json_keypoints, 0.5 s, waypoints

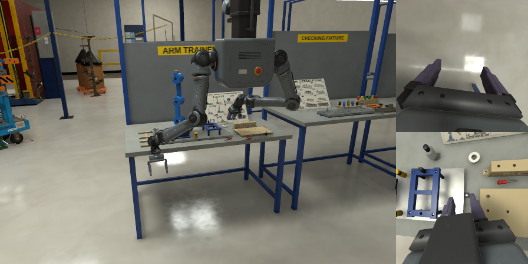R 418 -101 898, 58 14 -80, 19 -98 -4, 37. L 71 530 670, -42 -4 -90, 9 99 -8, 94. Base. Camera -1518 684 1456, 92 -24 -31, -26 -97 -2
{"right": {"points": [348.1, -117.8, 994.1, 412.9, -72.4, 899.4, 423.5, -128.8, 897.1]}, "left": {"points": [121.6, 534.0, 778.1, 75.9, 586.1, 664.8, 65.5, 473.0, 674.3]}, "base": [0.0, 0.0, 0.000]}

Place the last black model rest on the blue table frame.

{"right": {"points": [253.6, -264.2, 971.7, 312.9, -234.3, 867.7, 315.0, -291.7, 868.3]}, "left": {"points": [122.5, 534.0, 778.1, 76.9, 586.3, 664.8, 66.4, 473.1, 674.1]}, "base": [-0.1, 0.2, 0.000]}
